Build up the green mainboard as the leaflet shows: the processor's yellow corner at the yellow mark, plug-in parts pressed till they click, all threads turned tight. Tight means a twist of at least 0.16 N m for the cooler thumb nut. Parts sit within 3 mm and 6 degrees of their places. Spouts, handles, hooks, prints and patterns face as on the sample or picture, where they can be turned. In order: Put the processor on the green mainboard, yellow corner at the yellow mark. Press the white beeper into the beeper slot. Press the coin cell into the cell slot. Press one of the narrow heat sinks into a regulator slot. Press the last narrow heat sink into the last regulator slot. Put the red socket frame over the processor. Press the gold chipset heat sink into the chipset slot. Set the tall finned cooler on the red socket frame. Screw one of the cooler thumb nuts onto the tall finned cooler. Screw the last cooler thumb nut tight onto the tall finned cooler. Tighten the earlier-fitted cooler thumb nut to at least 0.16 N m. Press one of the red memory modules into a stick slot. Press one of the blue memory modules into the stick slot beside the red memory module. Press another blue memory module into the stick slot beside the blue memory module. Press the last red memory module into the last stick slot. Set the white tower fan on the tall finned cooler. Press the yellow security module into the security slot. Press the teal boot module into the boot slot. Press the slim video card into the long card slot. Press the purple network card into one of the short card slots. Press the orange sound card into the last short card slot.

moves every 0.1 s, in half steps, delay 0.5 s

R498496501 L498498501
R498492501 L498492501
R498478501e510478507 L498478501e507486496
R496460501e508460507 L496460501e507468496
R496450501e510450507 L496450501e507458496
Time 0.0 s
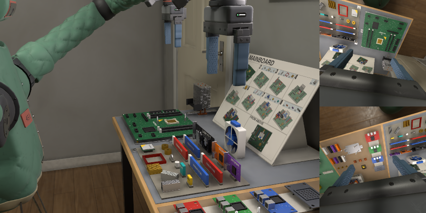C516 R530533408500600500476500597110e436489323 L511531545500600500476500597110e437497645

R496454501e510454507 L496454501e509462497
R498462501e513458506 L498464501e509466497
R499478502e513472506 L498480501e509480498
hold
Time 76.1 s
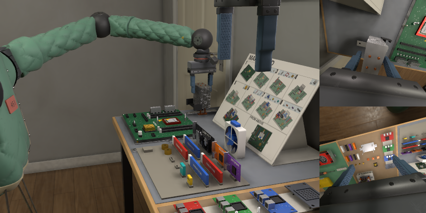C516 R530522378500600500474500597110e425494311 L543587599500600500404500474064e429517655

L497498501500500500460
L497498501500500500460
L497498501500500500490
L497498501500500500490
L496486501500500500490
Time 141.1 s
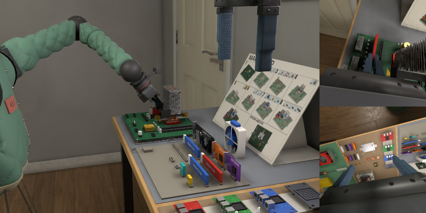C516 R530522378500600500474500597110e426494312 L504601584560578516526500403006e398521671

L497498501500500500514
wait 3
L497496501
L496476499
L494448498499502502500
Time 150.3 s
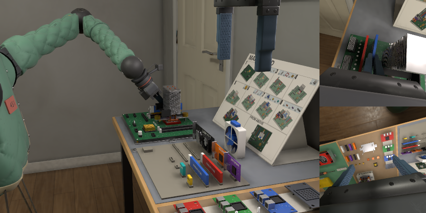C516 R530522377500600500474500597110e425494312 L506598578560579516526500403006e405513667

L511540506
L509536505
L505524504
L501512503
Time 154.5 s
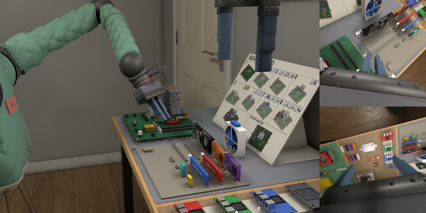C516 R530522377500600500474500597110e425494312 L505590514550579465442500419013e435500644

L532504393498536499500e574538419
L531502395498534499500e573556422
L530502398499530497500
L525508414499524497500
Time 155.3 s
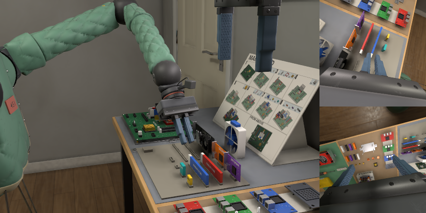C516 R530522377500600500474500597110e425493312 L519592470523579443408500461013e464502611

L497496503
L499498502500500500507
L499508502
L497522501
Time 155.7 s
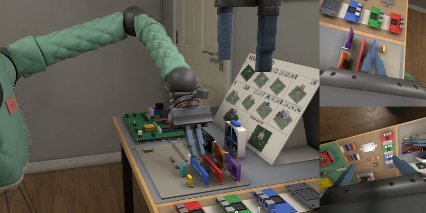C516 R530522377500600500474500597110e425493312 L524596455515579441403500474013e473512601

L497530501
L495530503
L497526503
L497520503e509518490
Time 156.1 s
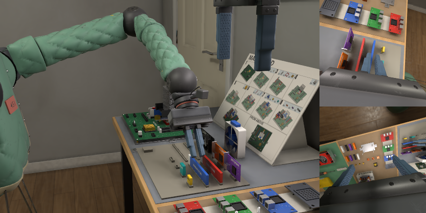C516 R530521378500600500474500597110e425493312 L524595456516579441403500474013e473512601

L497512501e507512490
hold
hold
hold
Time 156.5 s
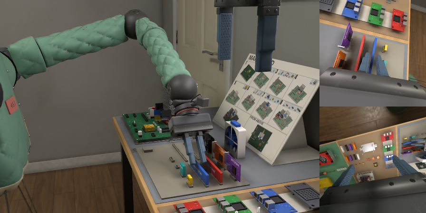C516 R530522377500600500474500597110e425494312 L524601456516579441403500474020e474515600

L497498501500500500480
hold
hold
L497496501
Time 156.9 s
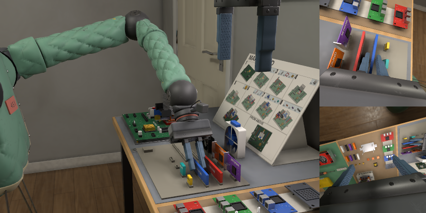C516 R530522377500600500474500597110e425494312 L524605456516579441403500474020e474516599

L497494501
L497476503498498499500
L497450510498496499500
L495436534501484498500
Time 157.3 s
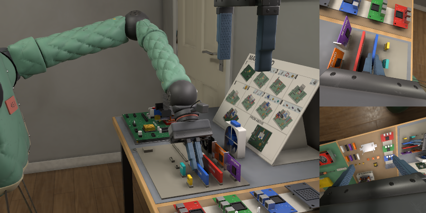C516 R530522378500600500474500597110e425494312 L524605456516579441403500474006e474516599

L493438561501470498500
L490452577500464500500
L491468581500462500500e455432528
L494480578500460500500e461444523
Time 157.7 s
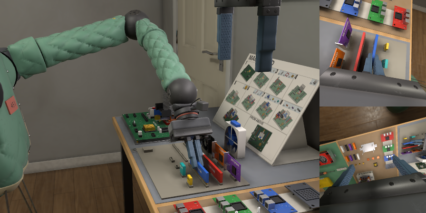C516 R530522377500600500474500597110e425494312 L524602456516579440404500474006e474515600

L493484573500460500500e467464525
L494486572500460500500e471484531
L492486571500460500500e475494534
L493486569500462500500e478498531
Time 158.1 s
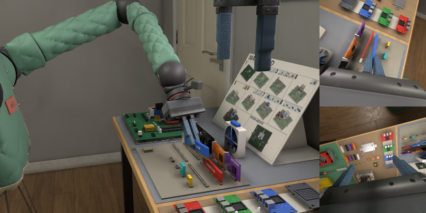C516 R530521378500600500474500597110e425494312 L522591469529579445411500454006e465500606

L493484569500460500500e478500531
L491486567500462500500e481502526
L491486567502462501500e482500524
L493486569502460501500e483498522
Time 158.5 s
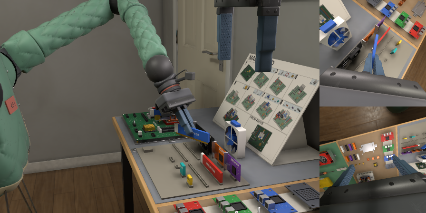C516 R530522377500600500474500597110e425494312 L522588484543578455428500431006e456490614

L491488568500460500500e481498519
L492488571500462500500e481496519
L490488572500462500500e482496517
L489490574500460500500e482498517
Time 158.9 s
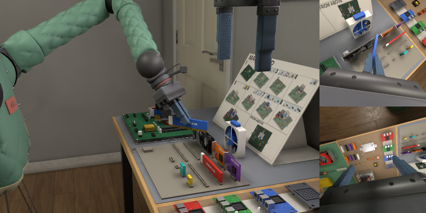C516 R530522378500600500474500597110e425494312 L520585498554578469450500414006e450490622

L488494576500460500500e482500517
L489500580500460500500e483502520
L487506586500460500500e483506522
L486526584502462501500e493520521
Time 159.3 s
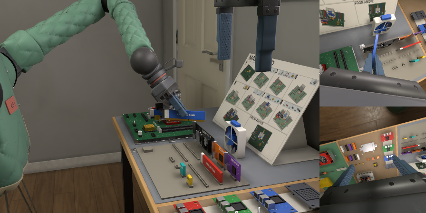C516 R530522378500600500474500597110e425494312 L519583513560579485476500403006e444488627

L488546578502464501500e503530518
L491554556500476500500e512532510
L493548527
L495530509
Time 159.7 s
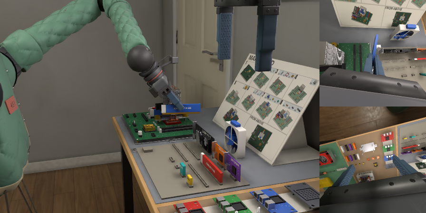C516 R530522377500600500474500597110e425494312 L517583529562579503505499400006e439488633

hold
hold
hold
L497508501
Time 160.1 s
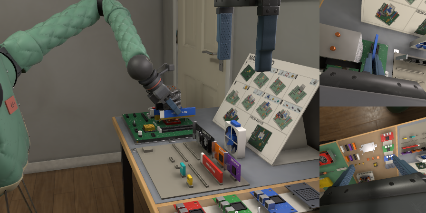C516 R530522378500600500474500597110e425494312 L515593543560579515526500403006e437492638

L497518501
L497520501
L500516500
L500516500e516508490
